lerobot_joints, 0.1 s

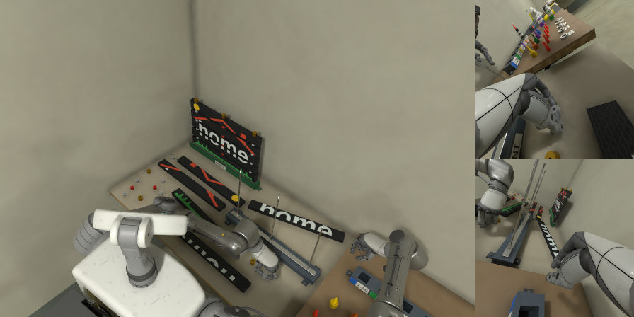R joints 47 60 -29 68 113 -77 -57, 690 -412 137, -2 24 -97, 42 88 21, 4, tips 16 36 135, 17 65 136, 7 47 80, -11 43 71. L joints 50 19 -70 108 48 -62 8, 479 -147 11, 0 0 -100, -12 99 1, 4, tips 17 -36 122, 19 -66 123, 7 -48 70, -11 -46 61. Torso joints 702. Base. Camera -178 -397 1270, 62 39 -68, 56 -83 4
{"right_j1.pos": 46.8, "right_j2.pos": 60.2, "right_j3.pos": -29.3, "right_j4.pos": 67.9, "right_j5.pos": 113.0, "right_j6.pos": -77.0, "right_j7.pos": -57.1, "right_grip.pos": 3, "right_thumb_x.pos": 16.2, "right_thumb_y.pos": 36.4, "right_thumb_z.pos": 134.7, "right_index_x.pos": 16.7, "right_index_y.pos": 65.1, "right_index_z.pos": 136.0, "right_middle_x.pos": 6.8, "right_middle_y.pos": 47.1, "right_middle_z.pos": 80.0, "right_ring_x.pos": -10.9, "right_ring_y.pos": 43.3, "right_ring_z.pos": 71.2, "left_j1.pos": 49.9, "left_j2.pos": 19.2, "left_j3.pos": -69.9, "left_j4.pos": 107.9, "left_j5.pos": 48.4, "left_j6.pos": -61.6, "left_j7.pos": 8.0, "left_grip.pos": 4, "left_thumb_x.pos": 17.3, "left_thumb_y.pos": -36.1, "left_thumb_z.pos": 122.1, "left_index_x.pos": 19.0, "left_index_y.pos": -65.7, "left_index_z.pos": 123.4, "left_middle_x.pos": 6.9, "left_middle_y.pos": -47.8, "left_middle_z.pos": 70.1, "left_ring_x.pos": -11.0, "left_ring_y.pos": -45.7, "left_ring_z.pos": 61.4, "t1.pos": 701.6, "forward.pos": 0.0, "left.pos": 0.0, "turn_left.pos": 0.0}

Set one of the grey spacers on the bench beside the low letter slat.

{"right_j1.pos": 46.8, "right_j2.pos": 60.1, "right_j3.pos": -29.3, "right_j4.pos": 67.8, "right_j5.pos": 113.0, "right_j6.pos": -77.0, "right_j7.pos": -57.1, "right_grip.pos": 4, "right_thumb_x.pos": 16.0, "right_thumb_y.pos": 36.5, "right_thumb_z.pos": 134.7, "right_index_x.pos": 16.7, "right_index_y.pos": 65.2, "right_index_z.pos": 135.2, "right_middle_x.pos": 6.7, "right_middle_y.pos": 47.0, "right_middle_z.pos": 80.6, "right_ring_x.pos": -10.9, "right_ring_y.pos": 43.3, "right_ring_z.pos": 71.3, "left_j1.pos": 49.3, "left_j2.pos": 19.2, "left_j3.pos": -70.1, "left_j4.pos": 107.4, "left_j5.pos": 47.9, "left_j6.pos": -60.8, "left_j7.pos": 7.5, "left_grip.pos": 0, "left_thumb_x.pos": 17.3, "left_thumb_y.pos": -40.6, "left_thumb_z.pos": 120.9, "left_index_x.pos": 19.8, "left_index_y.pos": -60.5, "left_index_z.pos": 121.4, "left_middle_x.pos": 6.9, "left_middle_y.pos": -47.8, "left_middle_z.pos": 70.1, "left_ring_x.pos": -11.0, "left_ring_y.pos": -45.8, "left_ring_z.pos": 61.3, "t1.pos": 701.7, "forward.pos": 0.0, "left.pos": 0.0, "turn_left.pos": 0.0}
